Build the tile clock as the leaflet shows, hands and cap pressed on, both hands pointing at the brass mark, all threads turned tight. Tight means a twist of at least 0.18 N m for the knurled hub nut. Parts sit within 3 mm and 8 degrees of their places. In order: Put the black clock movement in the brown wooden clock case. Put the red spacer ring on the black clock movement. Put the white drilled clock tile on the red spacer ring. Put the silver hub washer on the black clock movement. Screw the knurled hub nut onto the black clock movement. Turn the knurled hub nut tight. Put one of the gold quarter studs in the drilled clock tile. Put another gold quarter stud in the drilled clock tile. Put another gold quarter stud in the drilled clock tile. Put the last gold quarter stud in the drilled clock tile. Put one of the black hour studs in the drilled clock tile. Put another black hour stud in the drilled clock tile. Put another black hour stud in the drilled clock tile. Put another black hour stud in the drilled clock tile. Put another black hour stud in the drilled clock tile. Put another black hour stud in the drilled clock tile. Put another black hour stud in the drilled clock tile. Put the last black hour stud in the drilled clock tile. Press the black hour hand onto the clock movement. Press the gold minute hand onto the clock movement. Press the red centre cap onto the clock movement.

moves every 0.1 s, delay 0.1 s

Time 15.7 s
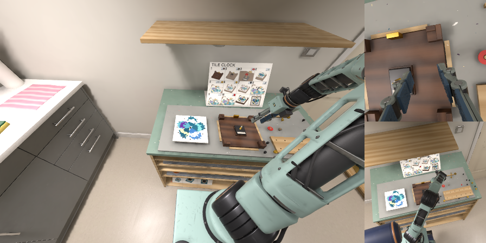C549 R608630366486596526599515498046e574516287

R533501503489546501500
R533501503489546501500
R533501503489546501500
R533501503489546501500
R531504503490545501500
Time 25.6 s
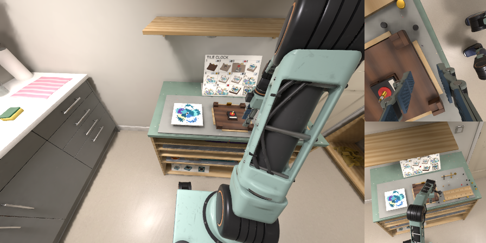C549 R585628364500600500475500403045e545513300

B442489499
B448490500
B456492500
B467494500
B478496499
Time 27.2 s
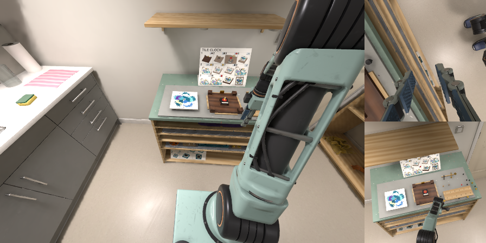C549 R583628364501600503476503403040e543511297

R448507508522495493500
R443509511525495494500
R442510518526495495500
R444510525525496496500
R448510532524497497500
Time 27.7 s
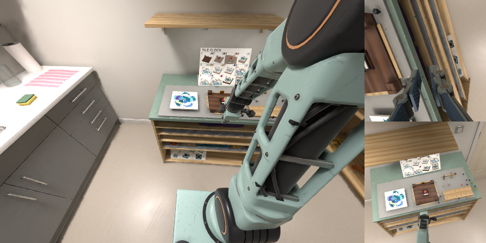C549 R555633370511589545488546412018e534504283

R450510536523497497500
R449512536523497498500
R447513532523497499500
R445514521525496499500
R443515511526496499500e445551546
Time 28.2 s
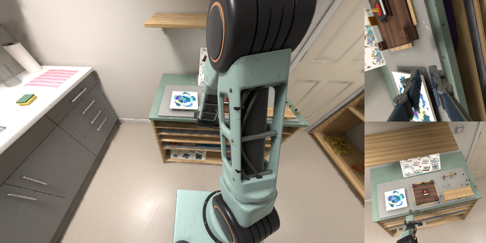C549 R530638385512564576495576436018e517514301

R446516508524496500500e443557539
R453514509521496500500
R467511507515497500500
R481507505509498500500
R492503503505499500500
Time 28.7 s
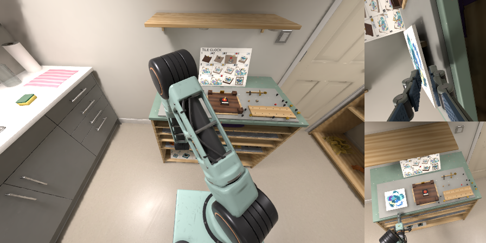C549 R501646391506526596499596474018e492540318

hold
hold
R500500500
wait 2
R500500501
hold
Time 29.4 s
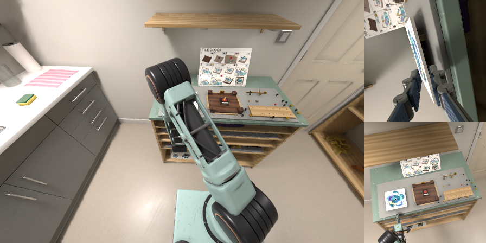C549 R499646392505522597499598478018e489543320

R500501501
hold
hold
hold
R500502507
R501504516
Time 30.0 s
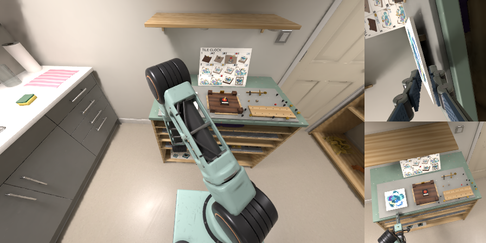C549 R499647392505522597499598478018e489544320

R502505522
R503505524
R502503523
R501502520
R502500516501500500500
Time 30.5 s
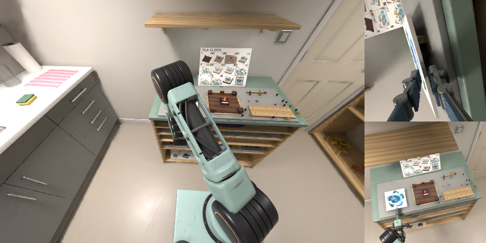C549 R499649404505522597499598478018e492547323

R501499512504500500500
R500498507507500500500
R500498502510500500500e488521505
R499498499510500500500
R499497499508500499500
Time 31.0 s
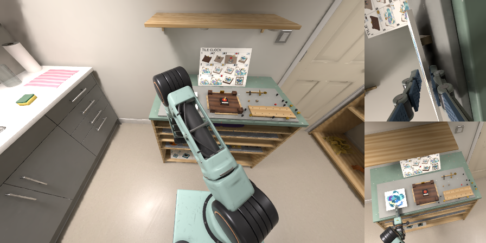C549 R500649409506513599499599487018e490553326

R500497500505500499500
R500499500502500500500
hold
hold
R500499500500500500482
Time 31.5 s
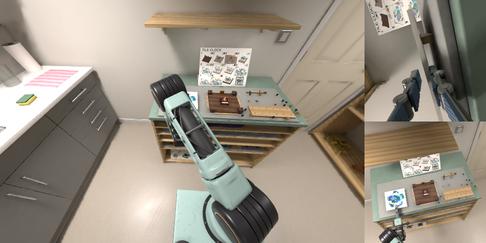C549 R499648409506505600500600495018e488558327

hold
hold
hold
hold
hold
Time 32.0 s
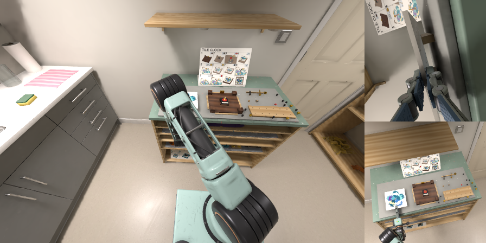C549 R499648409506505600500600495007e488558327

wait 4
R501499499
hold
hold
R500499499
hold
R500497499
